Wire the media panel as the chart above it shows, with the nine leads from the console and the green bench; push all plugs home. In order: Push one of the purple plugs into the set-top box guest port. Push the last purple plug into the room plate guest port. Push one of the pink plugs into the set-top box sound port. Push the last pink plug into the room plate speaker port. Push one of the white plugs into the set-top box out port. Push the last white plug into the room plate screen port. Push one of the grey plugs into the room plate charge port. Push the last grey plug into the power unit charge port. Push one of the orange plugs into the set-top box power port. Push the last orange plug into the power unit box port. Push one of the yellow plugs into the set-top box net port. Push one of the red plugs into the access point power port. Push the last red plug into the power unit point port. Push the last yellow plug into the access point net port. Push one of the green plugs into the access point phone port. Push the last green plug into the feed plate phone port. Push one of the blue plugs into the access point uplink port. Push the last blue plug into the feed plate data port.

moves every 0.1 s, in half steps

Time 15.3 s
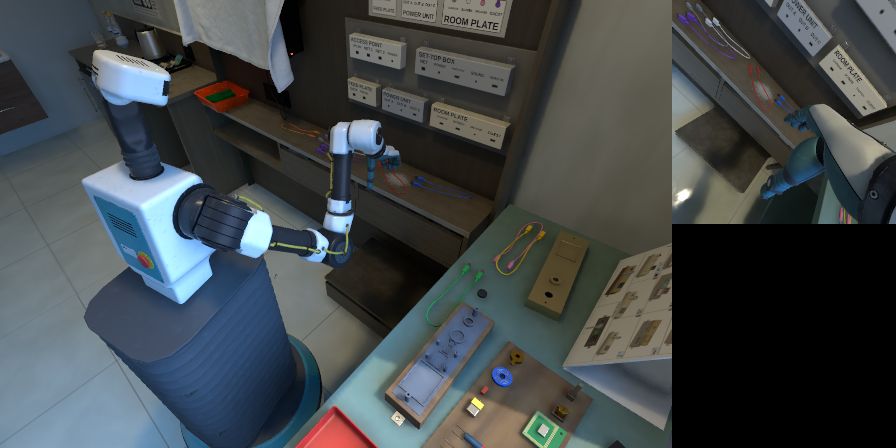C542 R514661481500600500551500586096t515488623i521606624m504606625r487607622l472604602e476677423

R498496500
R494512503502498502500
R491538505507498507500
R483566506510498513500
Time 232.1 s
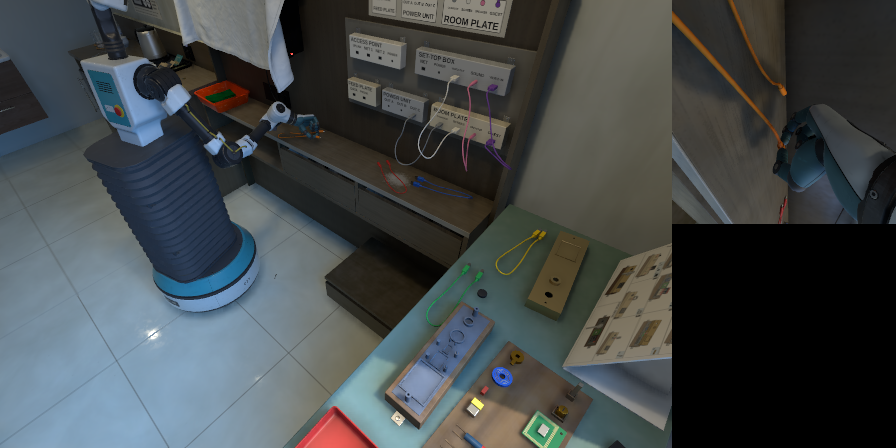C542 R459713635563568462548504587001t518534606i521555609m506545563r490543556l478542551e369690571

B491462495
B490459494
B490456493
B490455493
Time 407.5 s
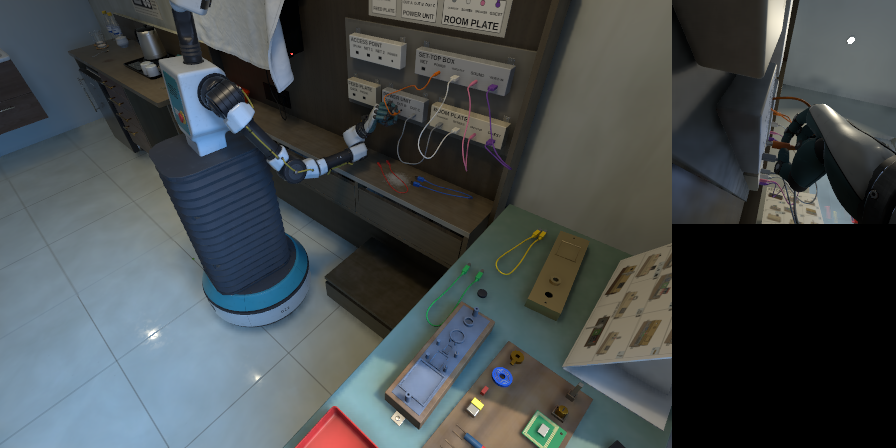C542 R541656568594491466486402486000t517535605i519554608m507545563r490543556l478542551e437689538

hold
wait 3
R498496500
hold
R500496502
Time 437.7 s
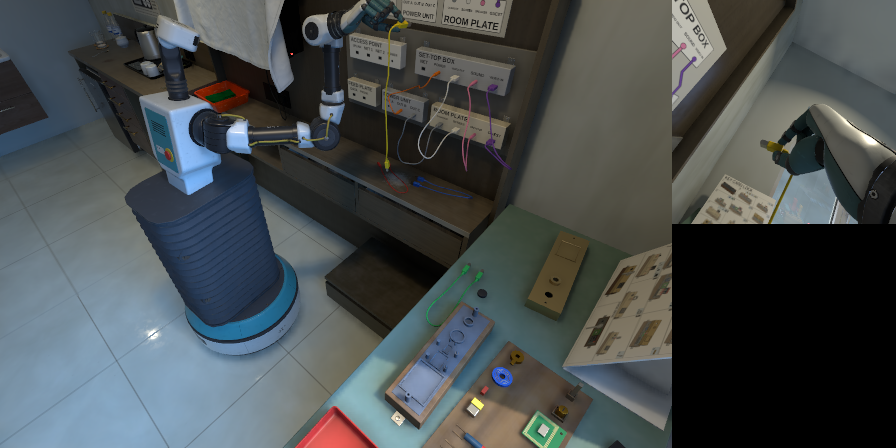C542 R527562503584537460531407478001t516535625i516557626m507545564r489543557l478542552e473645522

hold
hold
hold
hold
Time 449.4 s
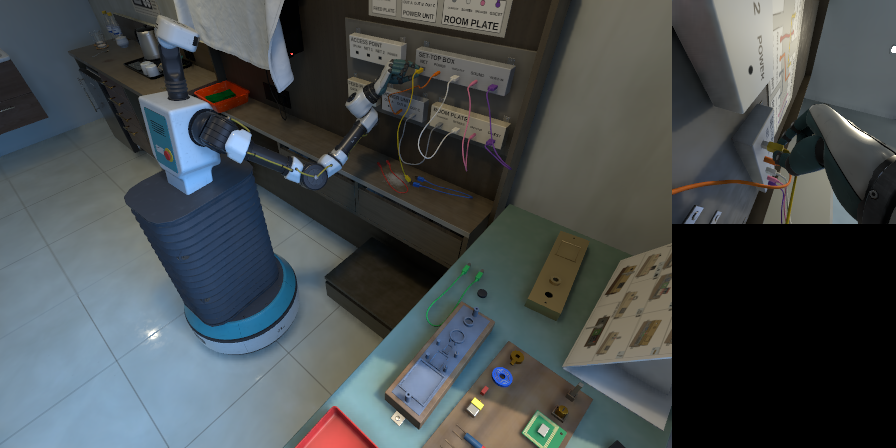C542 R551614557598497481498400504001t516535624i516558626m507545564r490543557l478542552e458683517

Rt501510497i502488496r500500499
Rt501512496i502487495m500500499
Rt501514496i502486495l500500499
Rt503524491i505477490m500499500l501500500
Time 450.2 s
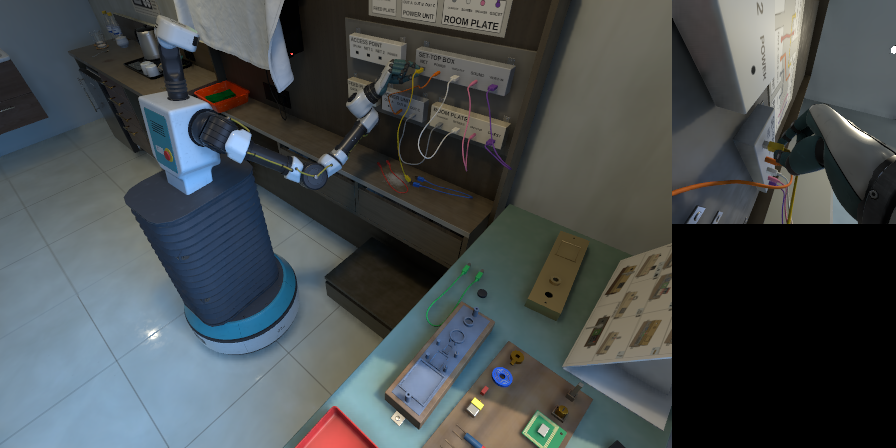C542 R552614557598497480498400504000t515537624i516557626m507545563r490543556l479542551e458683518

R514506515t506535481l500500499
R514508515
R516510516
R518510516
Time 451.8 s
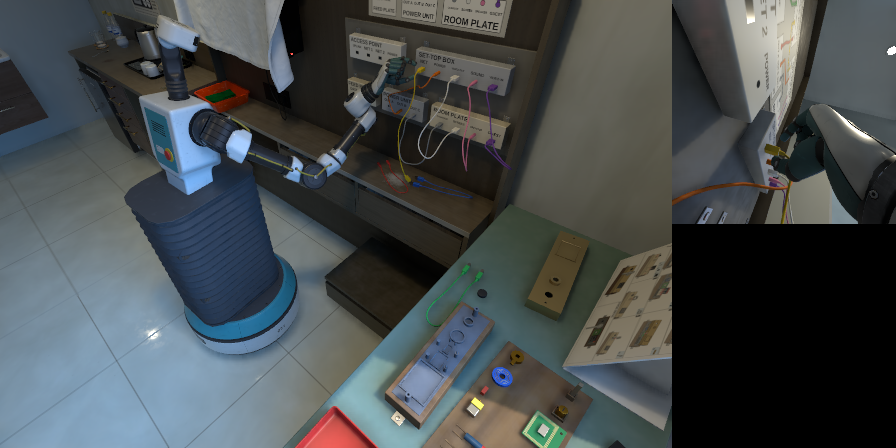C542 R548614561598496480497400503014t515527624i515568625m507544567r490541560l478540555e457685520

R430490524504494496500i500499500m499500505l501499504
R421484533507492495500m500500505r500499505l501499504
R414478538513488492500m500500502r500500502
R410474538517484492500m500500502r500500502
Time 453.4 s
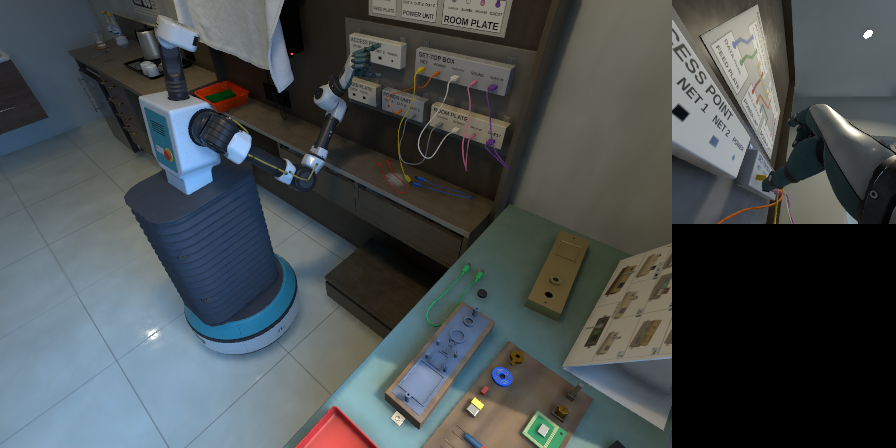C542 R521609571600492495492401485066t515492624i515602625m506543574r490540566l479539559e445695531

hold
hold
hold
R475498497512492503500t500511501i500488501
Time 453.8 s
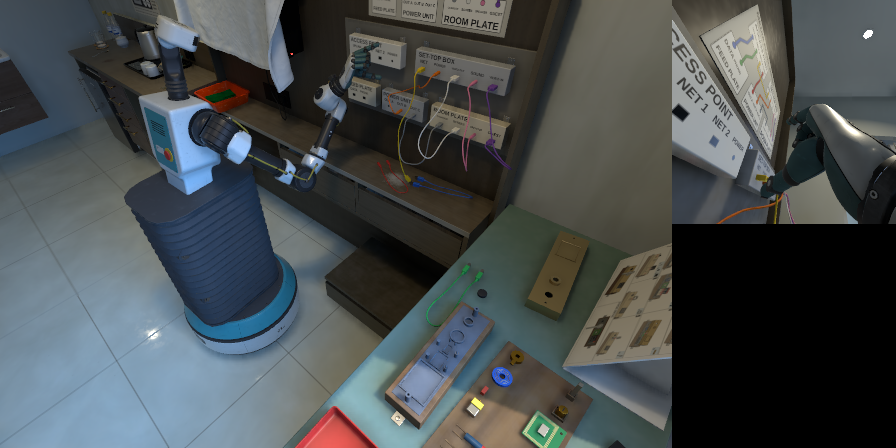C542 R521609571600492496492402484070t515489623i515604624m506543574r490540566l479539559e445695531

R455502493525484509500
R447512492536476516500t500513500i500488499
R454524489541472524500t500510496i500488488
R471540491540470530500t500511489i501486483
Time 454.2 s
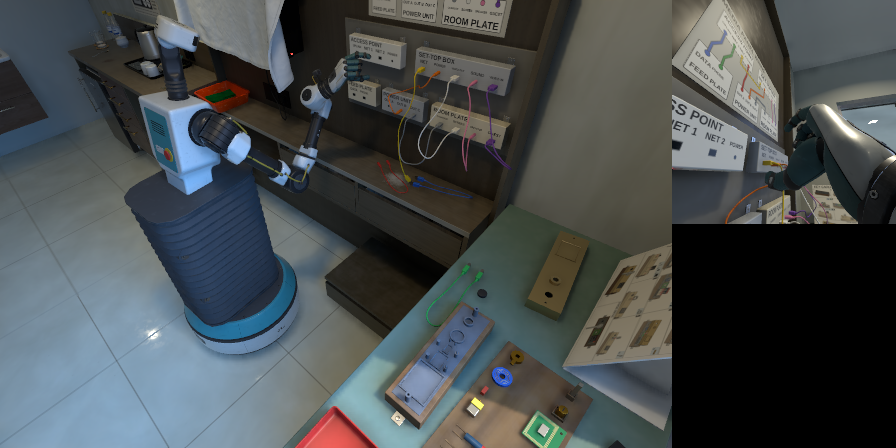C542 R512612570599502510506407463046t515504624i515587622m506543574r490540566l479539559e438699536

R488554497536468536500t501512483i501489485
R499568508531468541500t501509486i501490493
R506576517525466543500t501512492i501490498
R507586529517466546500t501510498i501495500
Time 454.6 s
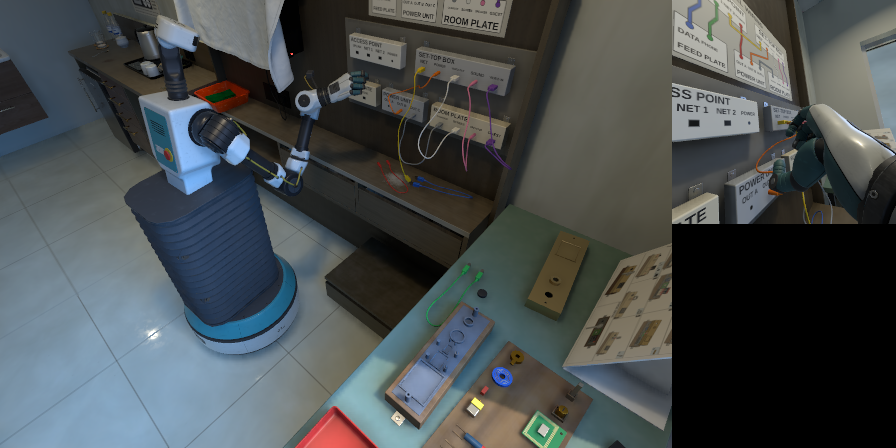C542 R512627572590524536540424449024t516518607i517571608m506543574r490540566l479539559e431703537

R508592537512464549500t500505499i500496500
R505598546506464550500i500498500
R501602548501464548500
R498606551495464547500t500502500
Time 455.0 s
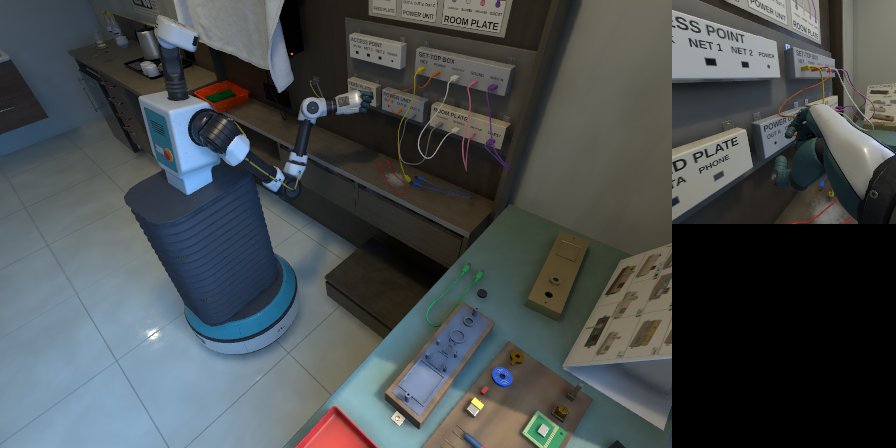C542 R512652584562551560578450462017t516523606i517568608m506543574r490540566l479539559e429705533

R496606549491462545500t500500501
R493612543485462546500t501504499i501495498m500500499r500500499
R492614535481464544500t501502500i500499500m500501500r500499500
R497616523477464543500t501505499i501496499m500500499r500500499l500501500
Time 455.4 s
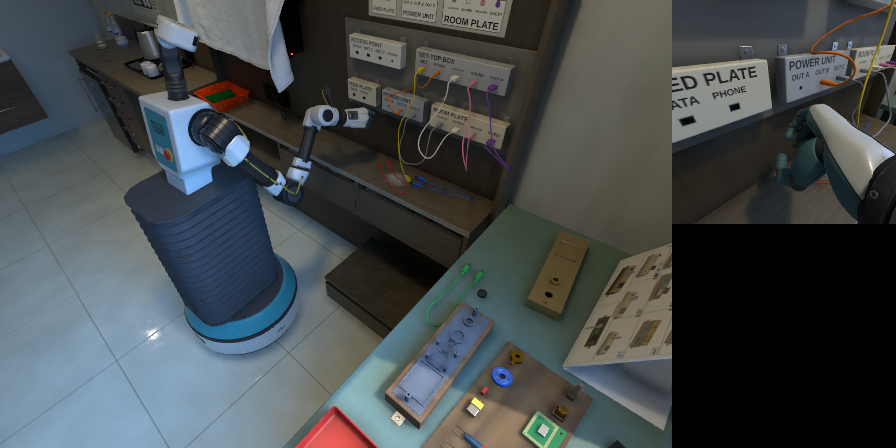C542 R510673592530570565595472486013t517526606i518565607m506543574r490540566l479539559e432706525

R503616508474466541500t500500501i499502501m500500501r500500501
R519610486474472535500l500500501
R534604466473478529500
R552590448474486519500
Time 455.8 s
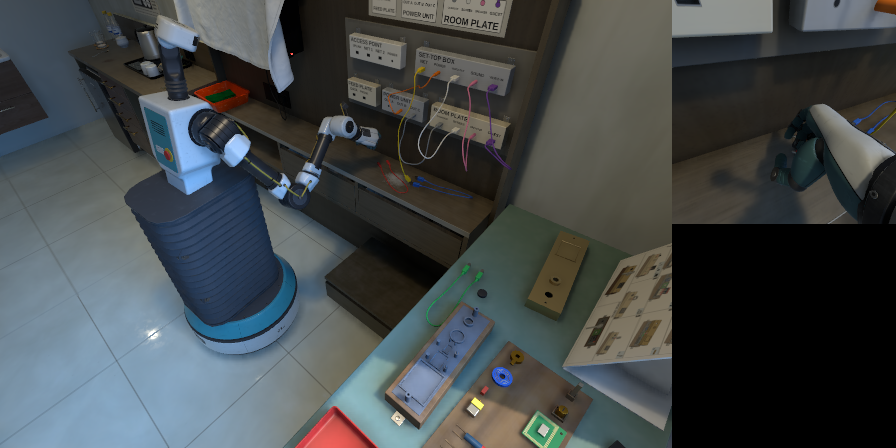C542 R513698589497584554600497509013t517527607i517567608m506543575r490540567l478539560e440702514

R563570436477492511500i500501500
R563550436480498504500
R554530446486500500500
R531512468492502499500
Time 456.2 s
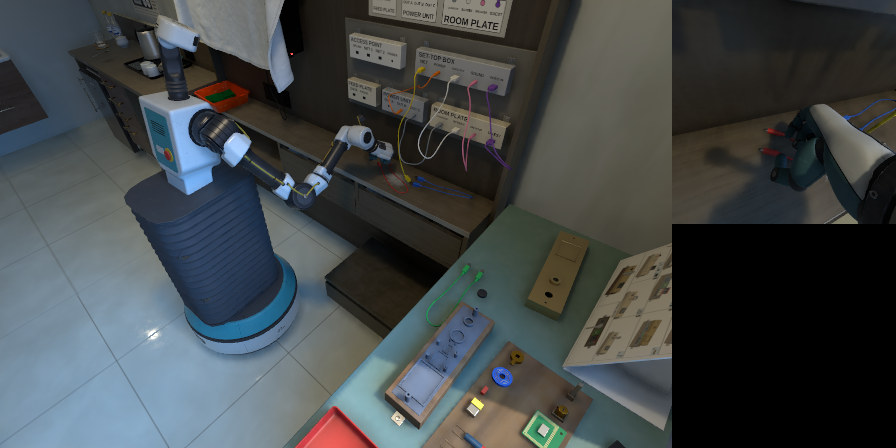C542 R526711576491591541599504512014t517526607i517568608m506543575r490540567l478539560e446696506

R509502487
hold
hold
hold
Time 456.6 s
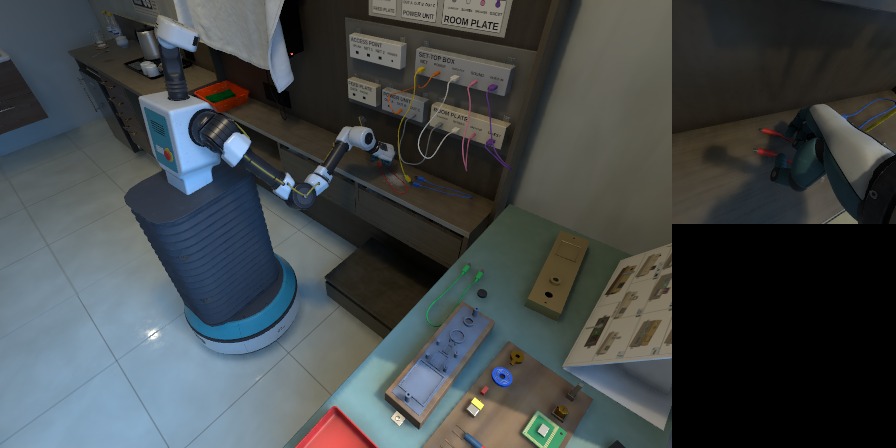C542 R526711575491591540599504512014t517526607i517568608m506543575r490540567l478539560e447696505

R496506504
R495518511
R494530515500498498500
R494536517
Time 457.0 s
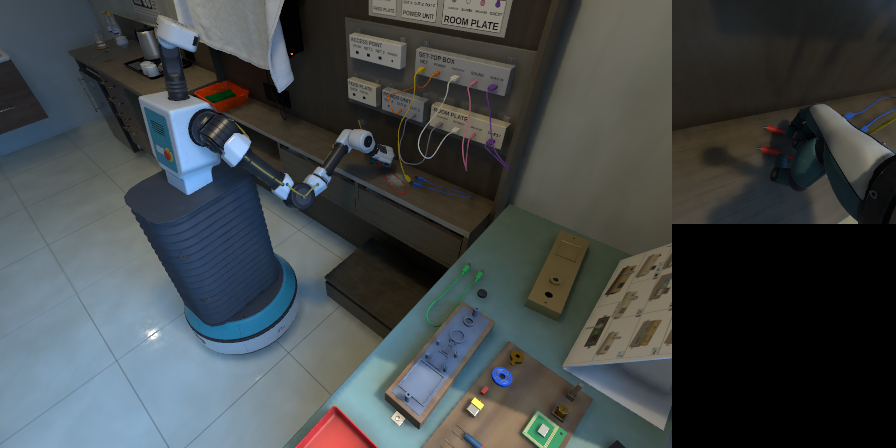C542 R526716577492591540599504512014t517526607i517568608m506543575r490540567l478539560e445698508

R494536517
R494530515
R495520511
R497512506
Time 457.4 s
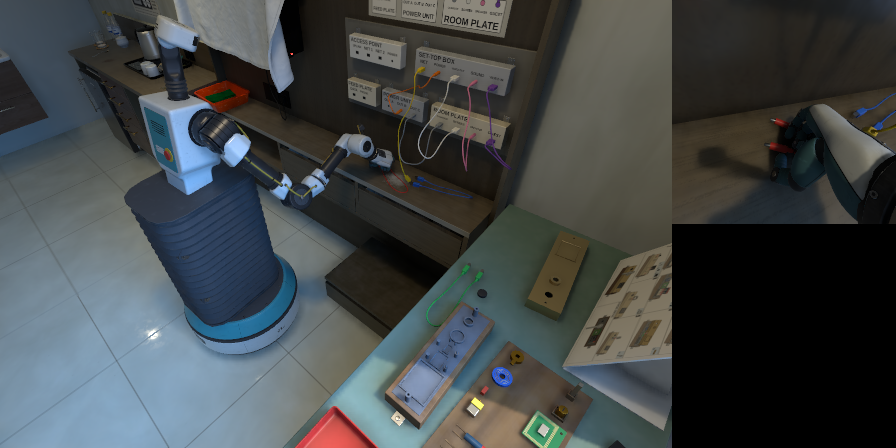C542 R526721580492591540599503512014t517526607i517567607m506543575r490540567l478539560e442700511

R494510505
Ri500500501
hold
hold
R492500503
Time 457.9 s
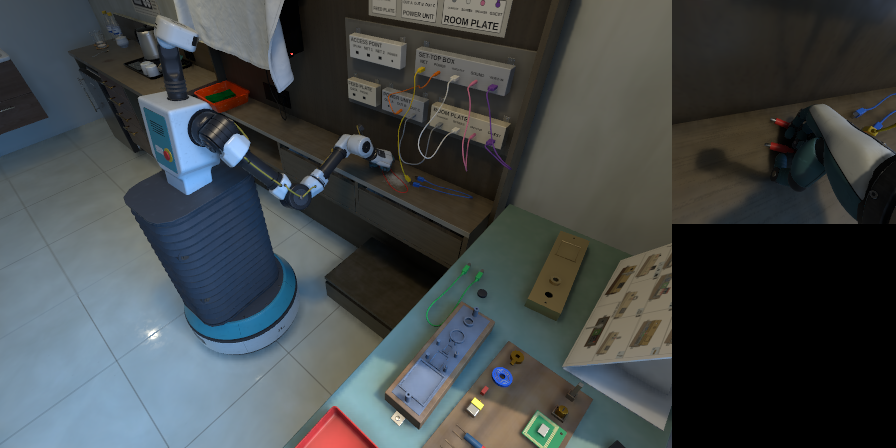C542 R526722580494591540599502512014t517526607i517567607m506543575r490540567l478539560e441701511

R490494503
R488494503
R488494501i500500501
R490500499
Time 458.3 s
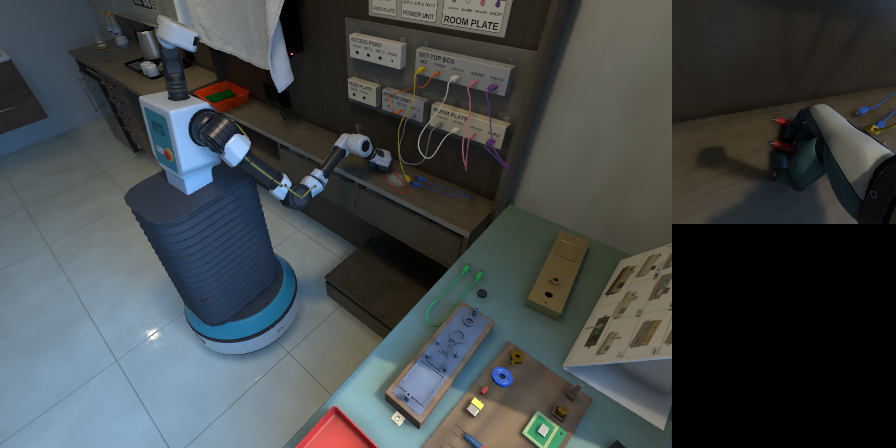C542 R524722581492591540599503512014t517526607i517567608m506543575r490540567l478539560e441701511

R494506499i500500499
Ri500500499
hold
hold
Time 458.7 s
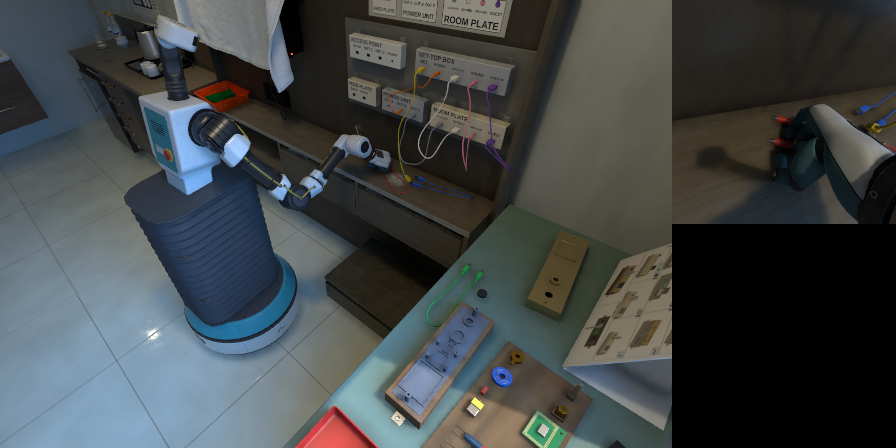C542 R524722581492591540599503513014t517526607i518567607m506543575r490540567l478539560e441701511

R498498496
R499496492
R499498494
R498500498
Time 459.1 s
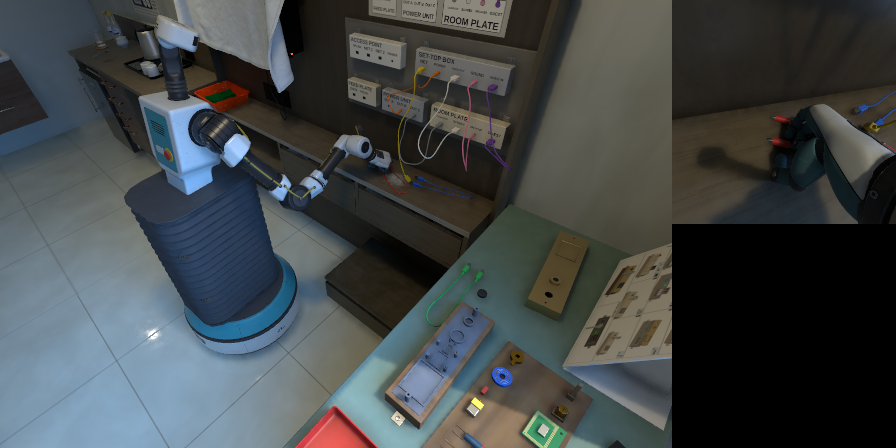C542 R524722580492591540599503512014t517526607i518567607m506543575r490540567l478539560e441701510

Ri499501501
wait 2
Rt500505500i500496501
hold
R496502500i500495500
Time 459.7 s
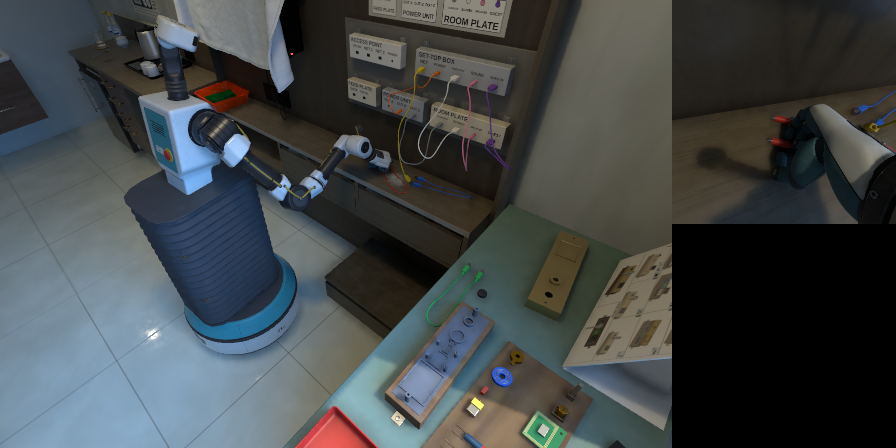C542 R524722580492591540599503512011t517529607i517566608m506543575r490540567l478539560e441701510

R496502500t500502500i500495500
Ri500495500
Rt500498500i500495501
Rt500496500i500495501
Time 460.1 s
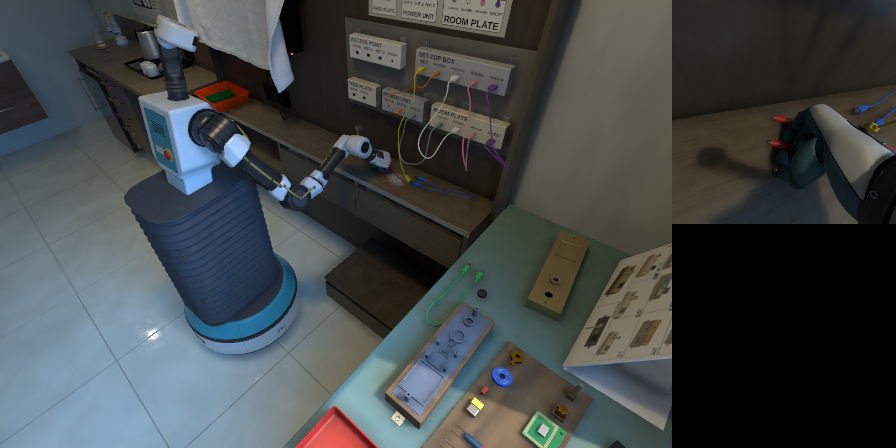C542 R524722580492591540599503512005t517531607i518559608m506543575r490540567l478539560e441701510

Ri500495501
Ri500495500
Ri501495500
Rt500502499i500499499m500500499r500500499l500500499
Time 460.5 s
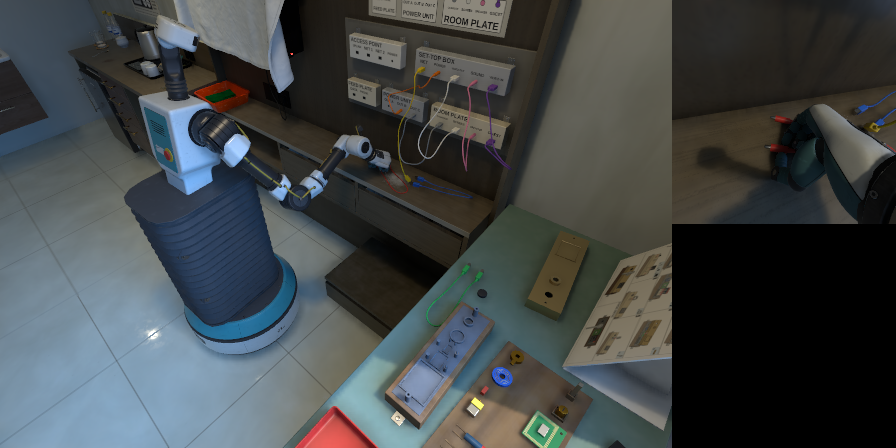C542 R524722580492591540599503512005t517528607i519553608m506543575r490540567l478539560e441701510

Rt501505498i501498498m500500498r500500498l500501498
Rt501508497i501496497m500500497r500500497l501500497
Rm500500497r500500497l501501497
R498494500t499505498i500495498m500500497r500500497
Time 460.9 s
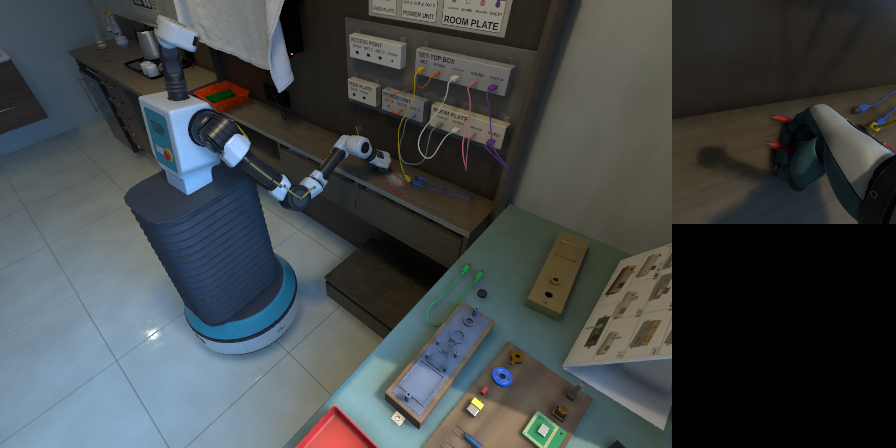C542 R524723580492591540599503512001t519533606i520553607m507543572r490540564l479539557e441701510

R498486500m500500497r500500497l501501498
R498472498t499503498m500500497r500500497l500500498
R498456496t499500499i501495498m500500497r500500497l500500498
R499448494t499499499i501496498m500500497r500500497l500500498
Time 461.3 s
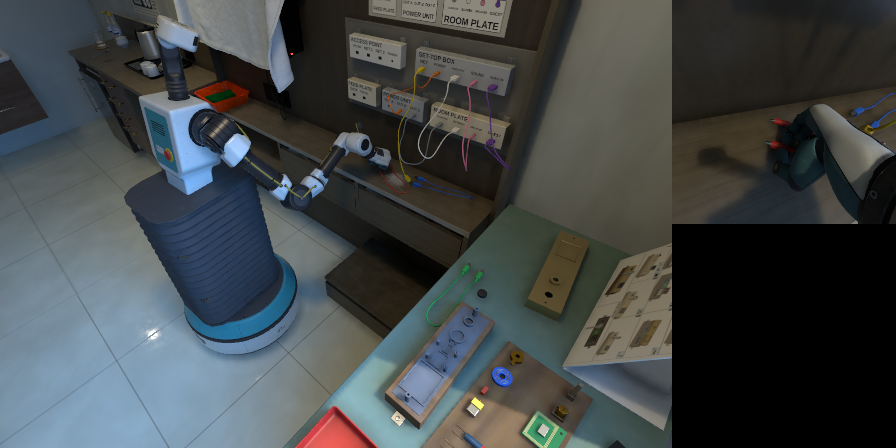C542 R524720580492591540599503512000t518534606i519554608m507544568r490540561l479540555e442700510

R499450494r500501498l500501498
R500462496m500501499r500502499l500501500
hold
hold
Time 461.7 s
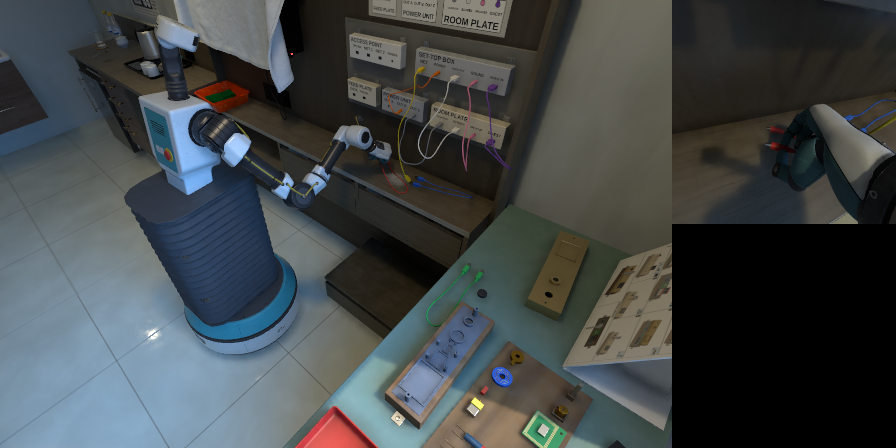C542 R524712579492591540599503512002t518532606i519553607m507544566r490541558l478541553e445698509

hold
hold
R469474508497500490500t500502499m500500501r500500501
R439448515496500480500t500504498i501494497m499500500r499500500
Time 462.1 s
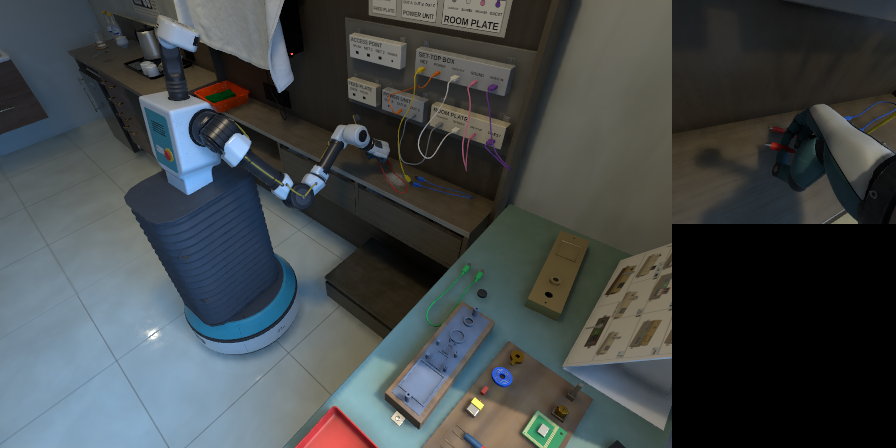C542 R521709580496592539599499512002t518532606i519553608m507544566r490542559l478541554e444699509

R413418512499504470500t500506497i501493496m500500499r500500499l500500499
R405400501502510466500t500507496i502491494m500500497r500501498l500500498
R406386489508516465500t500508495i502489493r500501498
R419378481512520466500t500509495i503488492
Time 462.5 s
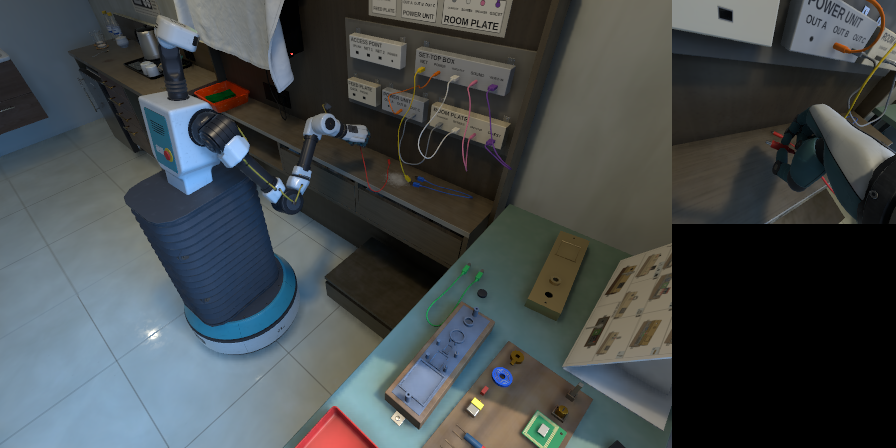C542 R506692580517590540598479506000t518534606i519554608m507544564r490543557l478541552e433707513

R439374479516522468500t500511494i503486491r500501499l500501499
R458372481519524470500t500512492i503485489m500501499
R479370488521526469500
R497372494523528469500
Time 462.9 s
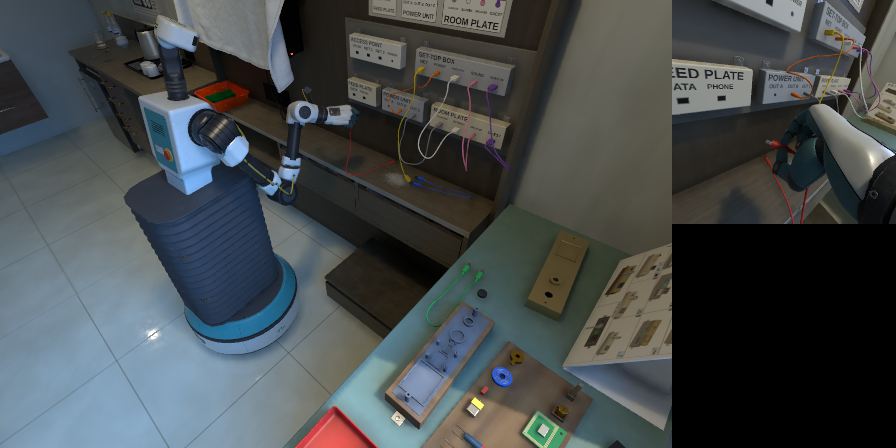C542 R498666576543578546590459486000t518534606i519553608m506545563r490543556l478542551e426708530

R512372497523530469500t500512493
R522376498522532467500
R530378495520534465500
R531380492516536464500
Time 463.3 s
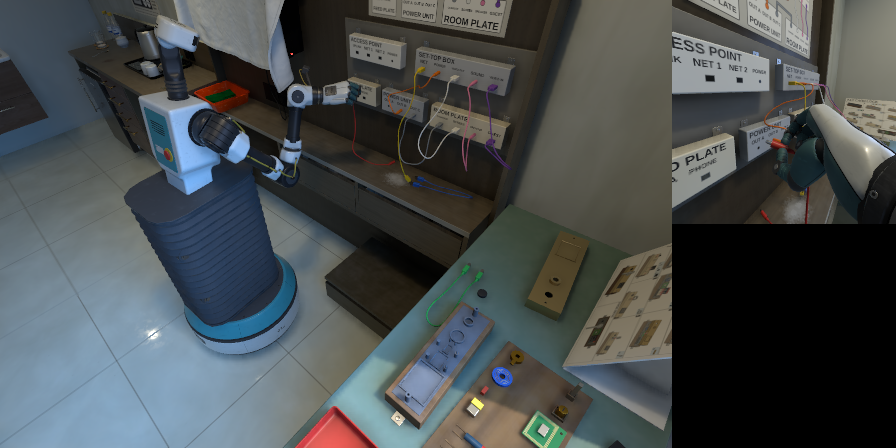C542 R504637575572555543570443457001t518534607i519553608m506545563r490543556l478542551e427700548

R531386486510538463500
R530392482503540459500
R530404480493542458500
R532420484483542460500
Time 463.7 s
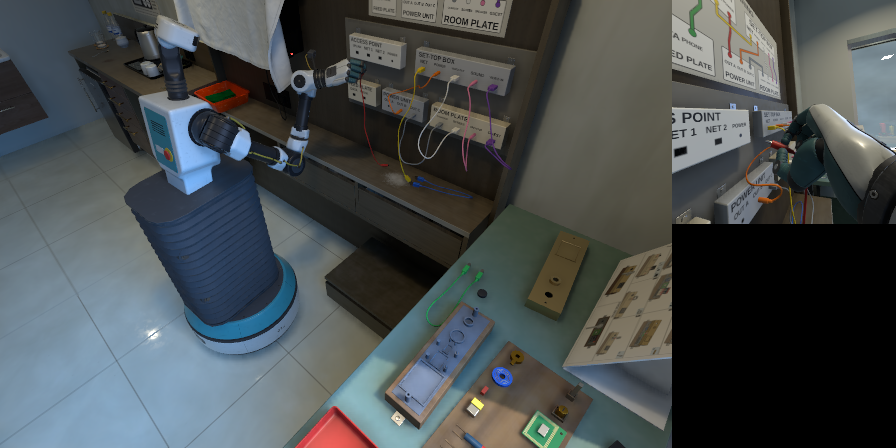C542 R512616570593533519537428442000t518534607i519553608m506545563r490543556l478542551e434692555

R531440492472540465500
R532458498464538468500
R531478505459536474500
R529494507453534479500
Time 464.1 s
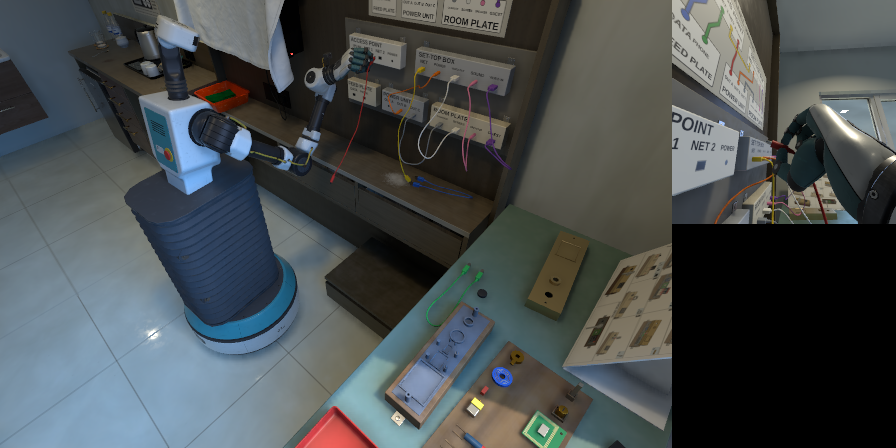C542 R518608569598516490509412454000t518534607i519553608m506545563r490543556l478542551e441689551

R527508507452532483500
R527518507452528485500t499510494i503486490
R530520517461520490500t498506496i502489492r499500499
R535518526471514493500t498503497i502492494
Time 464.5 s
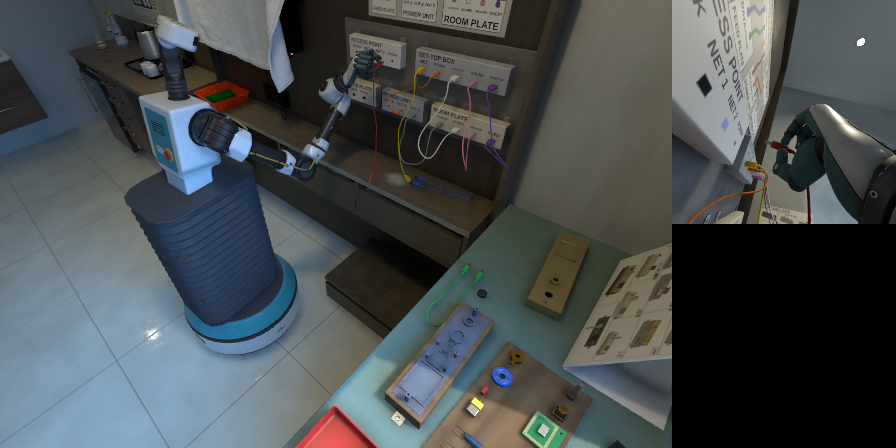C542 R525611571595499468494401485001t518534607i519553608m506545563r490543556l478542551e445690543

R532508531485508496500
R525500527494502499500
R512496517t500505496i498491494
Rt501503497i498493495
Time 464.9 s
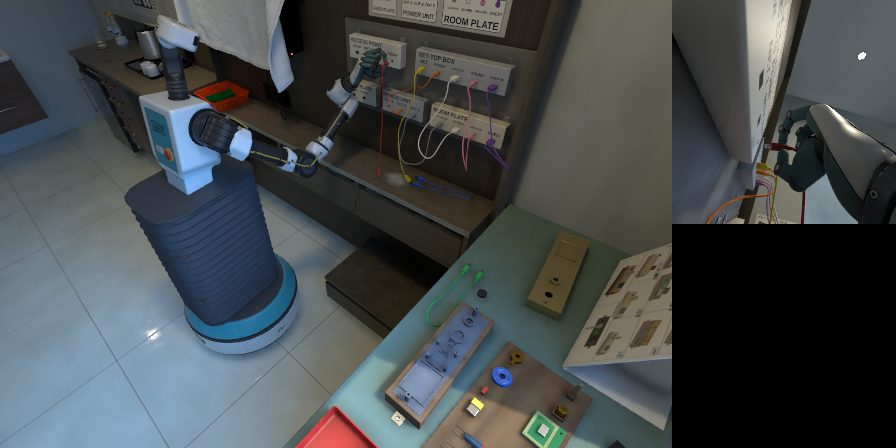C542 R530613576594495465492401492000t516534607i525552607m506545563r489543556l478542551e447687544

Ri497494496
Ri496494496
hold
hold
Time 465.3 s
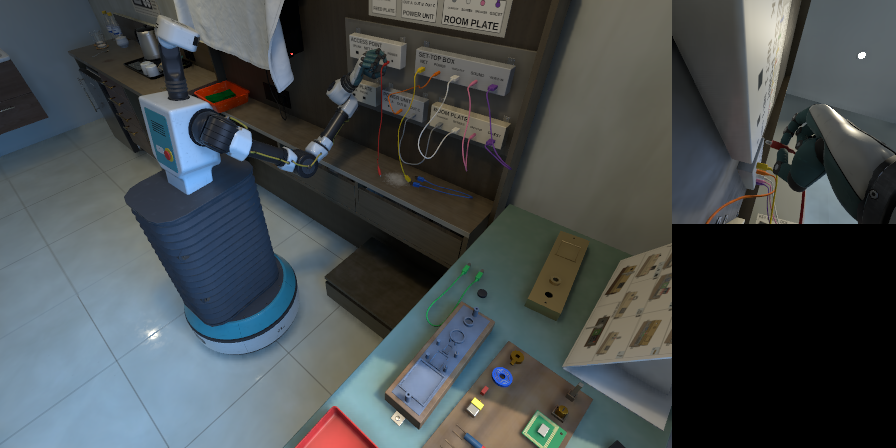C542 R530613576594495465492401492001t518534606i520554608m506545563r489543556l478542551e447687544

hold
hold
hold
hold
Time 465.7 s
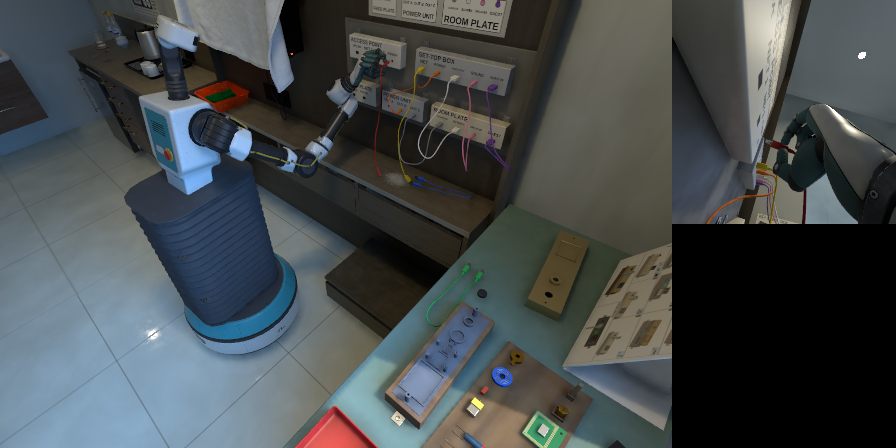C542 R530613576594495465492401492001t518534606i520554608m506545563r489543556l478542551e447687544

hold
hold
hold
hold
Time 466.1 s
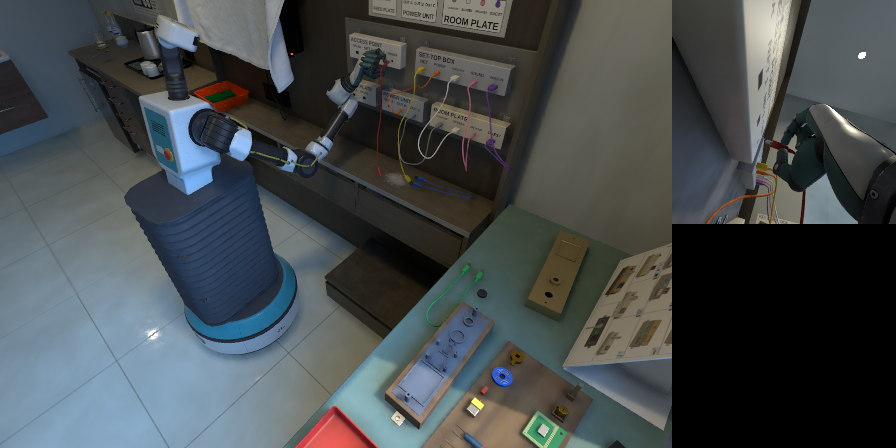C542 R530613576594495465492401492001t518534606i520554608m506545563r489543556l478542551e447687544

hold
hold
hold
hold
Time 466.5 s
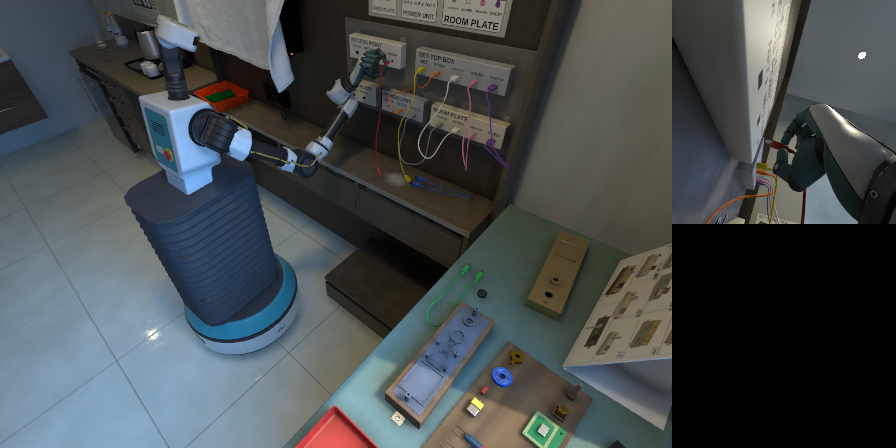C542 R530613576594495465492401492001t518534606i520554608m506545563r489543556l478542551e447687544

R498496502496506504500
R501496506493514507500
R501496508491516509500
R501496508491516509500
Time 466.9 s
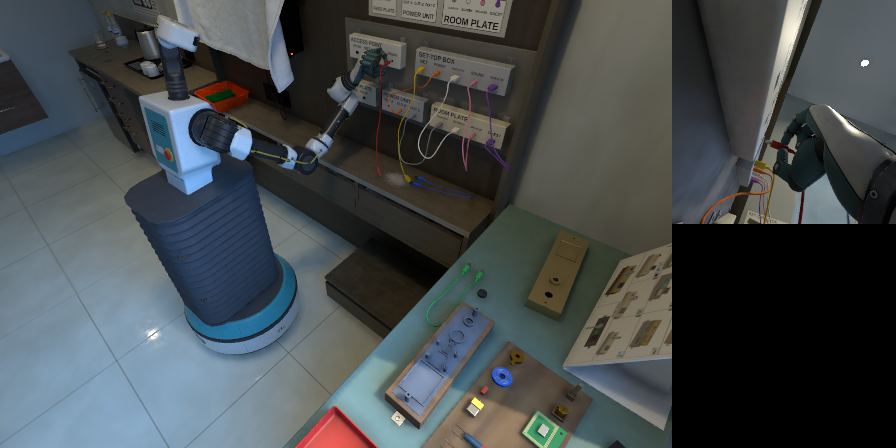C542 R531613577591498458497400497001t518534606i520554608m506545563r489543556l478542551e447686547

R498496504
hold
hold
R498496500498500500500
hold
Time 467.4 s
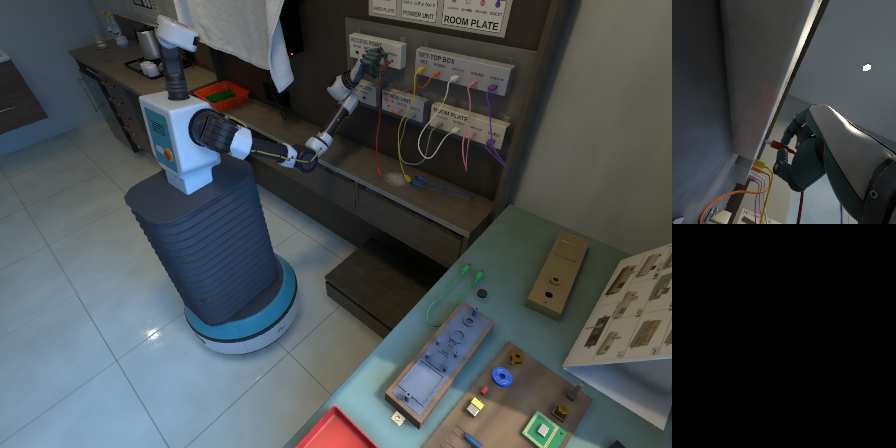C542 R531613577589499455499400500001t518534606i520554608m506545563r489543556l478542551e447685548

R498496502498498500500i501492495
R498496502
R500496502
R500496504
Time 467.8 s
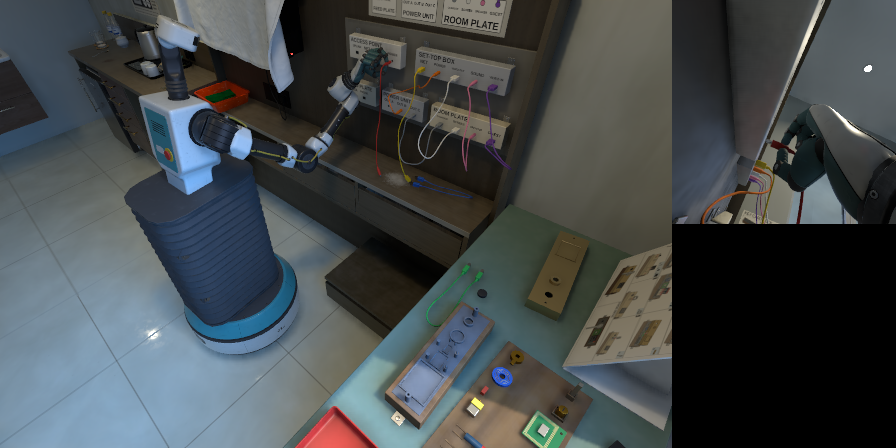C542 R532613578590499456499400500001t518534606i519554608m506545563r489543556l478542551e447685548

R500496504
R500496504
R503496506
Ri502491494
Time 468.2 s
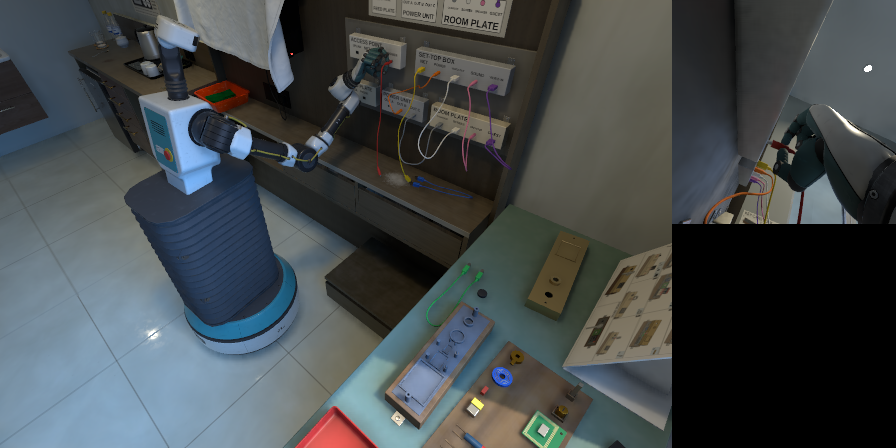C542 R532613578590499456498400500001t518534606i519554608m506545563r489543556l478542551e447684549

Rt500505497i502489493
Rt501506496i503488492
Rt501508496i503487491
Rt501510494i503486489
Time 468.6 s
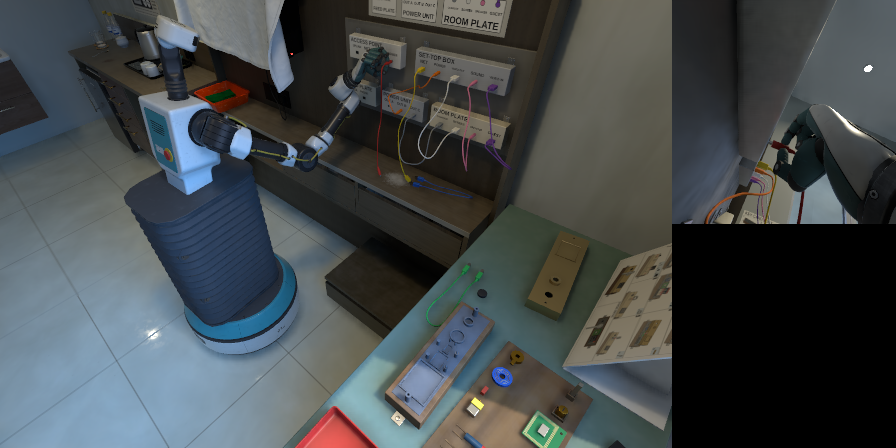C542 R533613578590499456499400500000t517534606i519554608m506545563r489543556l478542551e447684549

Rt501511494i504485489
hold
R500498504t501514492i504482486
R505500507t502515491i505481485
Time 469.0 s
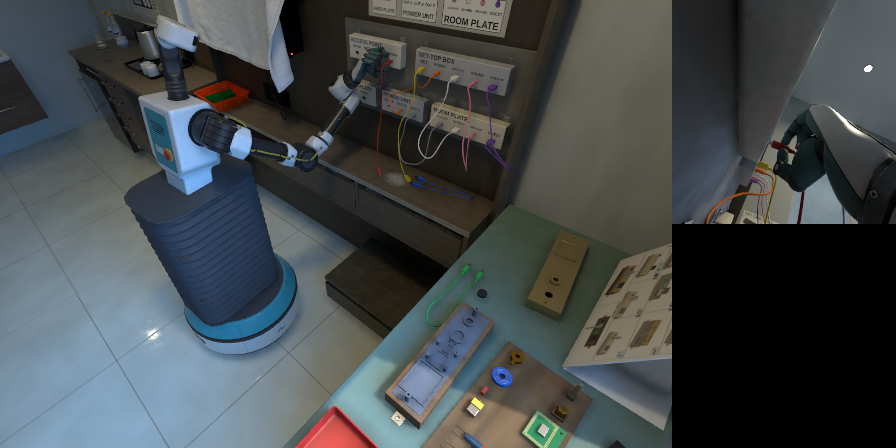C542 R533613578590499456498400500000t517534606i519554608m506545563r489543556l478542551e447684549

R509500511t502518490i505479484
R512502513
R512504515
hold
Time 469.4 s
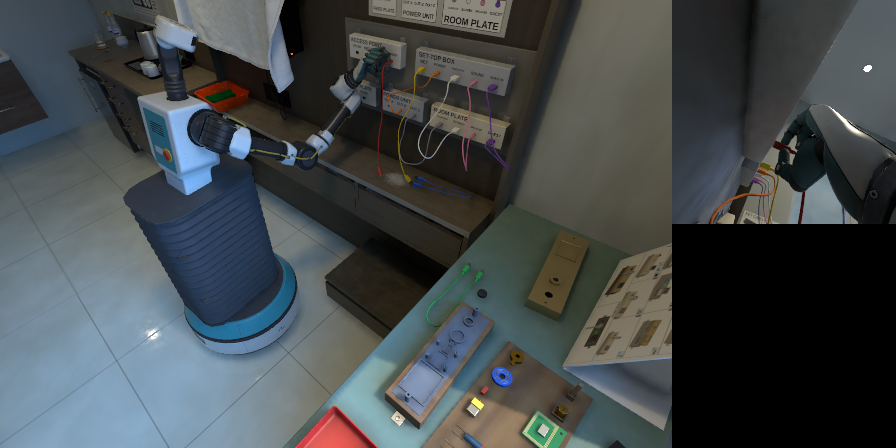C542 R534613579590498456498400500000t515535606i519553608m506545563r489543556l478542551e448682550

hold
R505502507
hold
hold
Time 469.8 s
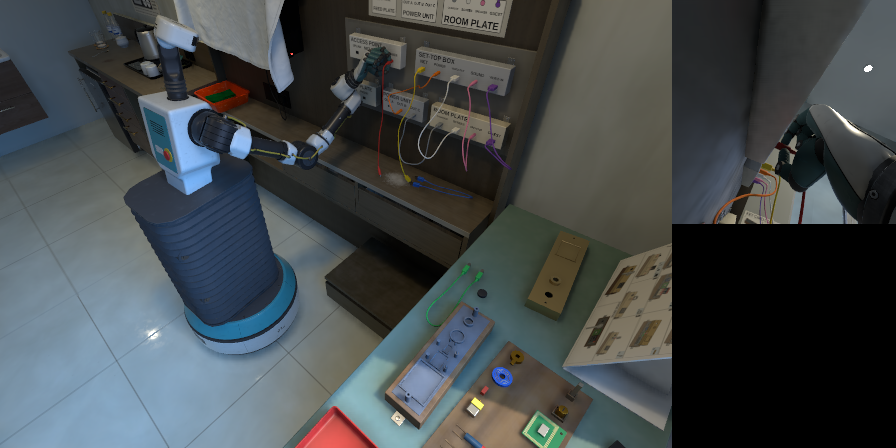C542 R534613580590498456498400500000t516535606i519553608m506545563r489543556l478542551e448682550

R500498502t503515492i504482486
R498496500500502500500t502506497i502492495
Rt500499500i500501500
R496498500t499497500i499503500
